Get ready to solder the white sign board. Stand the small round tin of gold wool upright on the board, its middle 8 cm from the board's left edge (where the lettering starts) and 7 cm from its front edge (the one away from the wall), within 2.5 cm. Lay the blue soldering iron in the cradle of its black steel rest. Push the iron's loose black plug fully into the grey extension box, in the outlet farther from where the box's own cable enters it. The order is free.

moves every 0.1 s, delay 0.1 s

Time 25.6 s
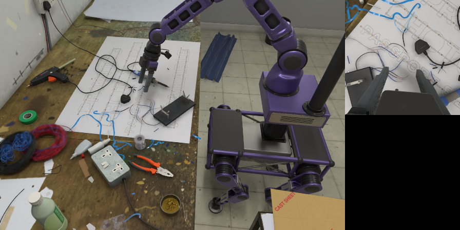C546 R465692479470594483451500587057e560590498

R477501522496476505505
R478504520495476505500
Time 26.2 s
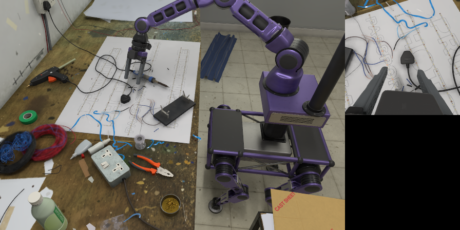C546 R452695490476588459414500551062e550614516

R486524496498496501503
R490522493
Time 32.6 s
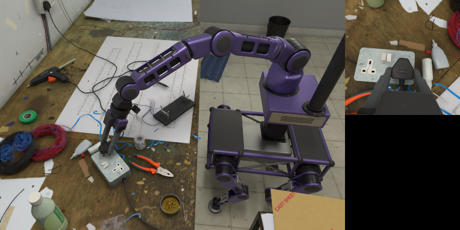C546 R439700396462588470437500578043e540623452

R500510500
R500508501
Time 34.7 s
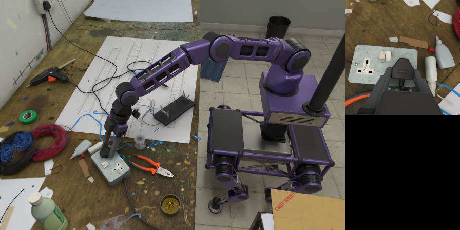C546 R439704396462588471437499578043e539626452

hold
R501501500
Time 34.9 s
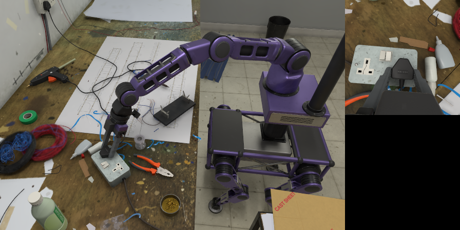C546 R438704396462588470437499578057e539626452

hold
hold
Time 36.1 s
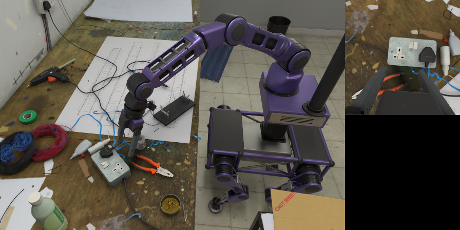C546 R462691386473594479438500578070e549608446

R538503464505500494503
R538503464505500494500
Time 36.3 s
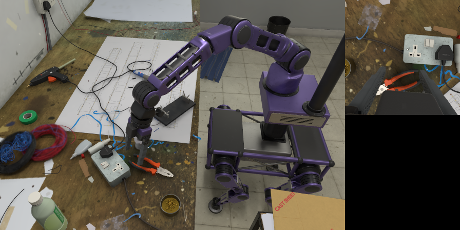C546 R470691378478596483438500578073e552608441

R539503464505500494503
R538503464504500494500
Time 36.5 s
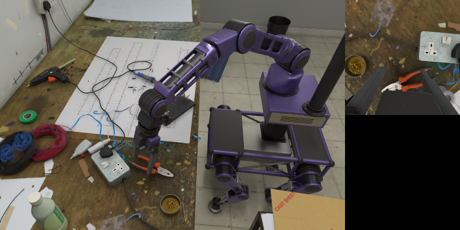C546 R478692370482597486438500578076e555609435

R538503464504499494503
R537507464505499494500
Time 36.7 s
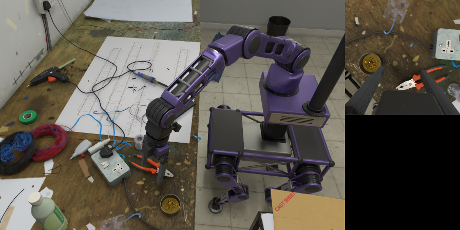C546 R486693362486598489437500578079e557611429

R535510466505500495500
R526518474503500496500
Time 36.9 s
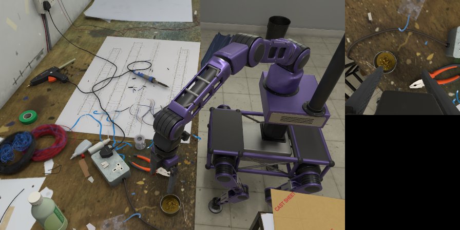C546 R494695355490599493437499578079e559616423

R517523482502500497500
R508522490
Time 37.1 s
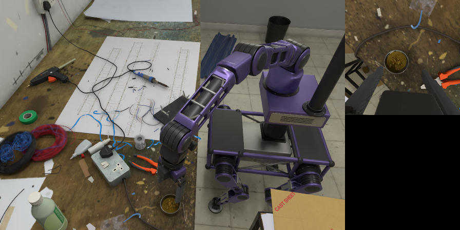C546 R498700351492600494437499578079e560620419

R502517495500500499500
R499509500
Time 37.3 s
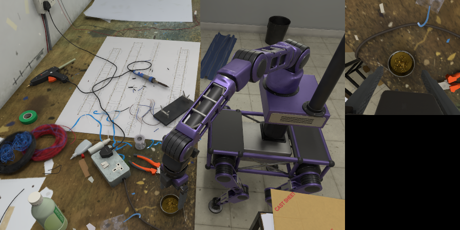C546 R499703350493600495437500578079e560623418

R499504500
hold
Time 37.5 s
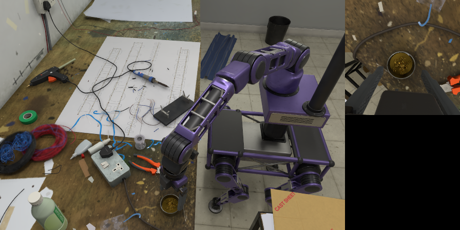C546 R499704349493600495437500578079e560624418

hold
R499507498
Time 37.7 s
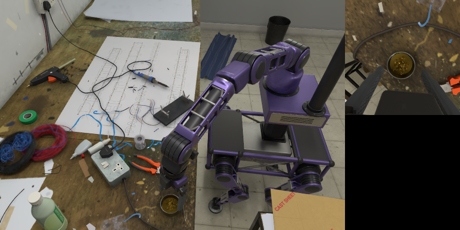C546 R499705350493600495437500578079e560624418

R499515495
R499521495
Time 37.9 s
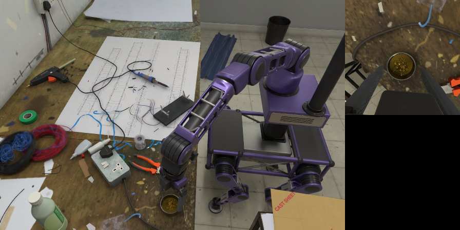C546 R498708349493600495437500578079e559627417

R498521497
R498519499
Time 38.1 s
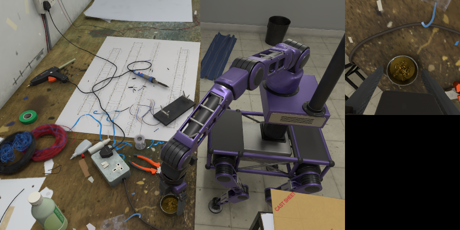C546 R498712348493600495437500578079e559631416

R499516499
R500508499
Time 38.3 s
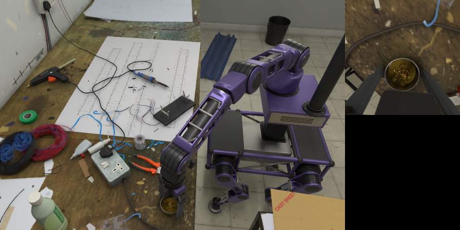C546 R498716348493600495437500578079e559633416

hold
R500500500
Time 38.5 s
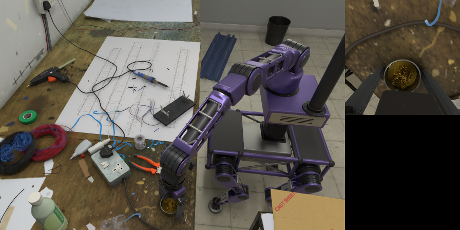C546 R498716348493600495437500578079e559633416

R500501500500500500477
hold
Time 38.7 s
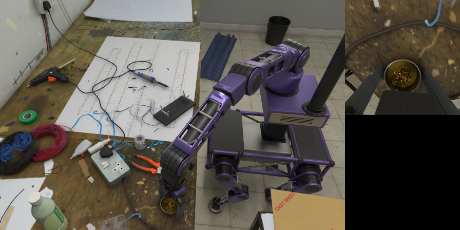C546 R498716348493600495437500578075e559633416

hold
hold
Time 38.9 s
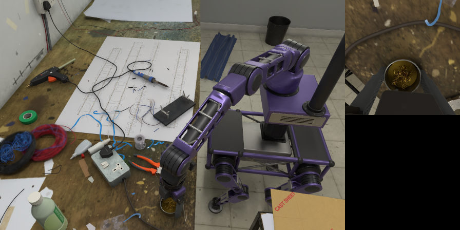C546 R498716348493600495437500578067e559633416

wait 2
R500489500
R500476500500501500500
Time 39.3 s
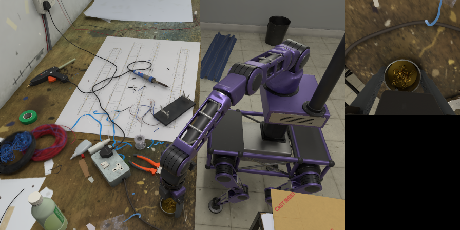C546 R498716348493600495437500578067e559632416

R500461501500507500500
R500455504500513500500
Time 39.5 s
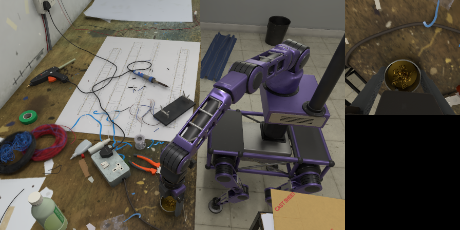C546 R498710348493600495439500579067e559629416

R501459515500517500500
R502470528500518500500
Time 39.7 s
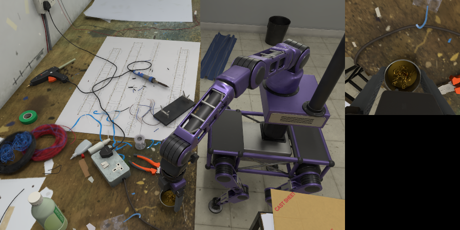C546 R498700349492600495448500585067e561621418

R503482542500518500500
R504492551501517500500
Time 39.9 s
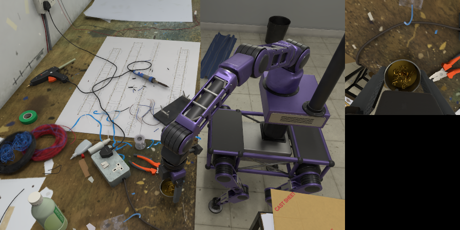C546 R498694356491600496460500592067e562610424

R505498556501517499500
R505499556500517499500
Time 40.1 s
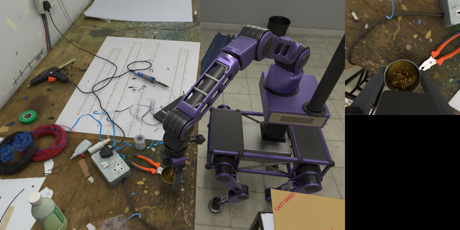C546 R499693368491600498473500596067e564600431

R504499556500517500500
R505499555501517500500
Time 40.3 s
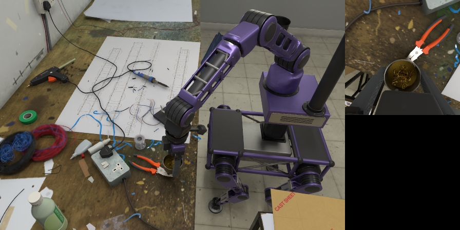C546 R500693380491600498485501599067e567593437

R505500555501517499500
R504500556500517499500
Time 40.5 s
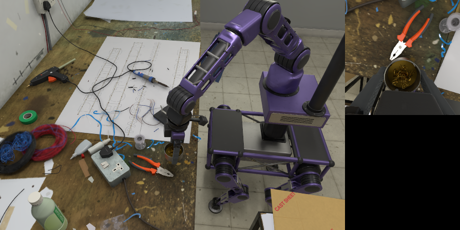C546 R501693392491600500498500600067e569588442

R504500556500517500500
R505499555501517500500
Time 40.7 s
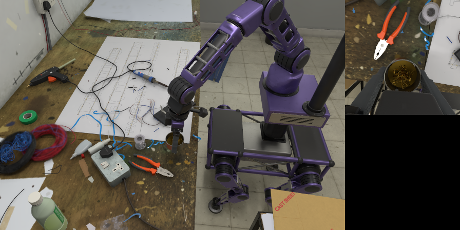C546 R502693404491600500511501599067e571583447

R504500555501517499500
R504502554500516499500
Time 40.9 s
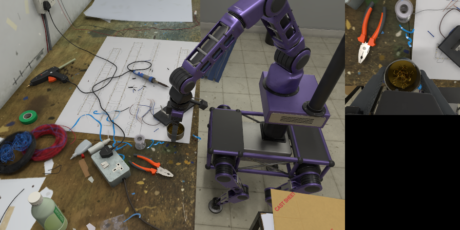C546 R503693416491600502524500597067e573580451

R504510548500515500500
R503520538501512500500
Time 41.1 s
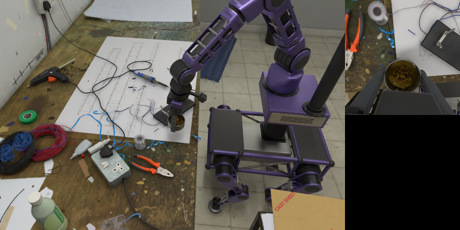C546 R504694428492600503536500593067e574578455

R502532522501507500500
R501538509
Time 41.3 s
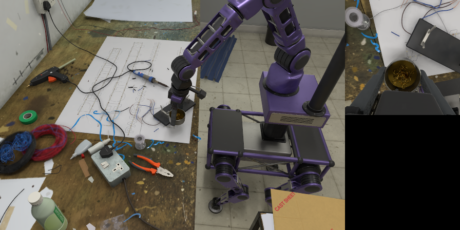C546 R505700435492600504543500590067e572580455

R500534502
R500525501
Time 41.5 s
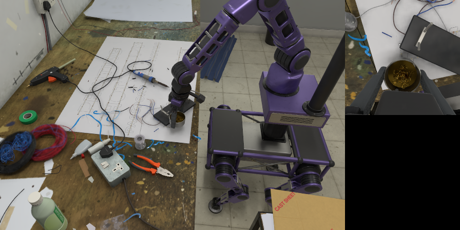C546 R505708437492600504544499590067e568583453

R500516500
R500511499
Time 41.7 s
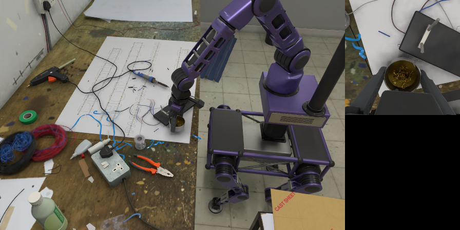C546 R505713437492600504544500590067e566585453

R500506500
hold
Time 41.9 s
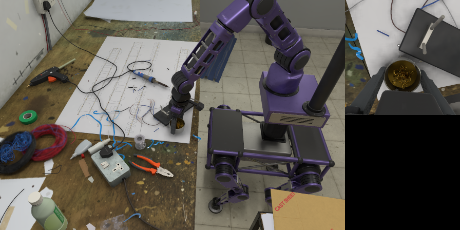C546 R505715437492600504544500590067e565586452

R500500500
hold
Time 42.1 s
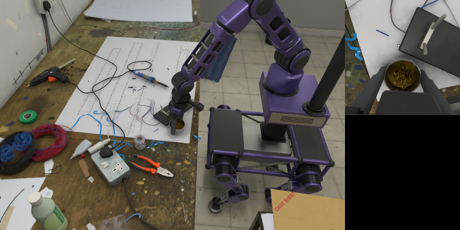C546 R505715437492600504544500590067e565586452

R500500500500500500513
R500500500
hold
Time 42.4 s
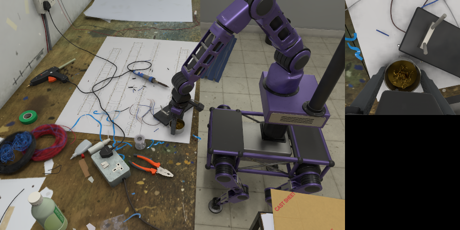C546 R505715437492600504544500590079e565586452

hold
hold
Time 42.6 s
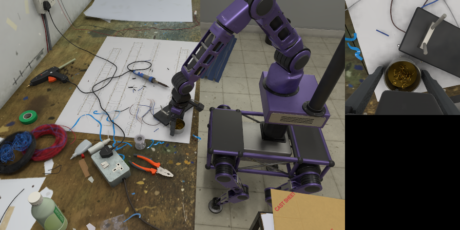C546 R505715437492600504544500590080e565586452

hold
R501490499
R502478499
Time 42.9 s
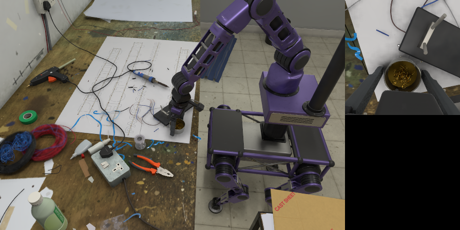C546 R505714436492600504544500590080e566585453

R503463499499501499500
R503454501499502499493
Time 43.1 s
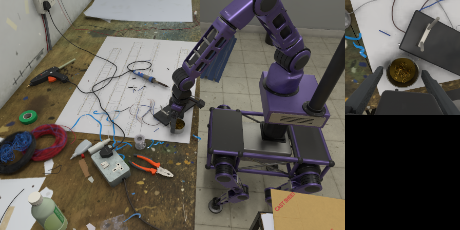C546 R506706436492600504544500590080e570581454

R497456513499503498500
R490467527499503498496
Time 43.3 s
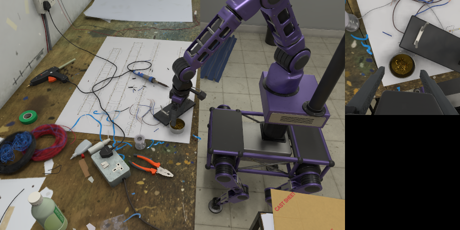C546 R505696438493600503546500589073e575577458

R482482540499503498500
R479493546500503498496
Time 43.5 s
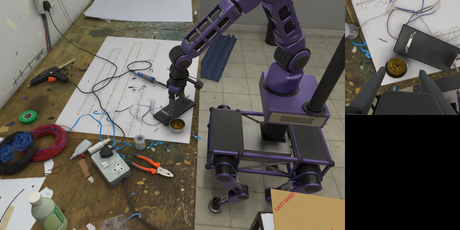C546 R502691447495600502548501588069e575576462

R477500549500503498500
R477502549499503498497
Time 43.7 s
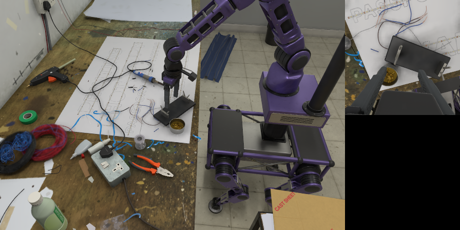C546 R497691457496600502550500586065e571578466

R478502549499502498500
R477502549499502499496
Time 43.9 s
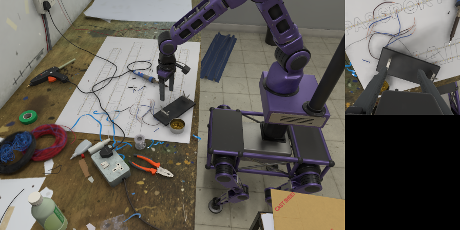C546 R492692468498600501552500586062e567580470

R477501548499503499500
R477501548499503499497
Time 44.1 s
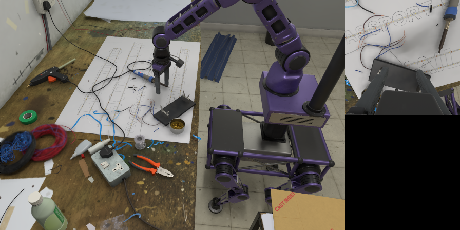C546 R487692478499600501553500585058e563583474

R477502549499503499500
R478502549499503499496
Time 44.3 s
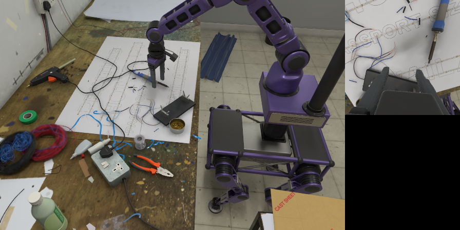C546 R482692489500600500555500583055e559587479

R478502548499503499500
R477501548500503499497
